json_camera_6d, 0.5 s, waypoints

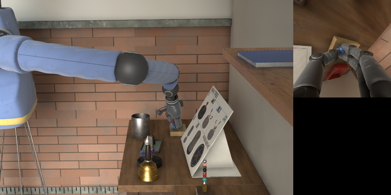R 143 136 2120, 14 67 73, -37 -64 67, 0, tips 0 -9 175, 15 6 177, -15 5 177. Base. Camera 721, -1 -97 -25
{"arm": {"position": [0.143, 0.136, 2.120], "rotation": [-0.919, 0.360, -0.159, -0.368, -0.645, 0.670], "gripper": 0.000, "thumb": [0.000, -0.009, 0.175], "index": [0.015, 0.006, 0.177], "middle": [-0.015, 0.005, 0.177]}, "base": [0.000, 0.000, 0.000]}

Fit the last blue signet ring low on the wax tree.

{"arm": {"position": [0.143, 0.101, 2.109], "rotation": [-0.922, 0.352, -0.161, -0.364, -0.648, 0.669], "gripper": 0.000, "thumb": [0.000, -0.006, 0.175], "index": [0.015, 0.003, 0.177], "middle": [-0.015, 0.004, 0.177]}, "base": [0.000, 0.000, 0.000]}
